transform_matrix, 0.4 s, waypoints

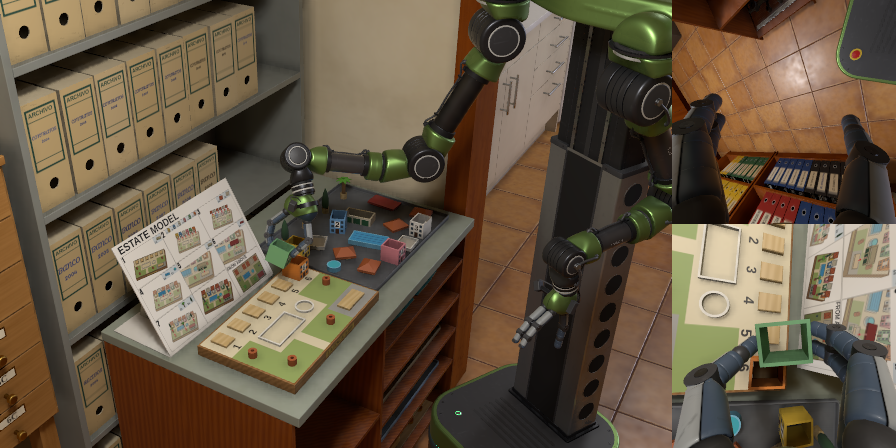R 639 -339 926, 57 12 -81, 57 -77 29, 51, tips 0 -34 145, 12 34 146, -12 34 146. L 236 215 828, 43 0 -90, -90 1 -43, 126, tips 0 75 145, 12 -74 147, -12 -74 147. Base. Camera 1457 1282 2095, -44 -73 -52, -86 52 0
right matrix: 0.592 0.571 0.569 0.639 0.628 -0.769 0.119 -0.339 0.505 0.287 -0.814 0.926; gripper: 0.051; thumb: 0.000 -0.034 0.145; index: 0.012 0.034 0.146; middle: -0.012 0.034 0.146
left matrix: -0.004 -0.901 0.433 0.236 -1.000 0.006 0.002 0.215 -0.005 -0.433 -0.901 0.828; gripper: 0.126; thumb: 0.000 0.075 0.145; index: 0.012 -0.074 0.147; middle: -0.012 -0.074 0.147
base: 0.000 0.000 0.000

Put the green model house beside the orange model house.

right matrix: 0.805 0.484 0.343 0.653 0.446 -0.875 0.188 -0.324 0.391 0.001 -0.920 0.874; gripper: 0.036; thumb: 0.000 -0.021 0.142; index: 0.012 0.022 0.144; middle: -0.012 0.022 0.144
left matrix: -0.004 -0.902 0.433 0.236 -1.000 0.006 0.002 0.215 -0.004 -0.433 -0.902 0.828
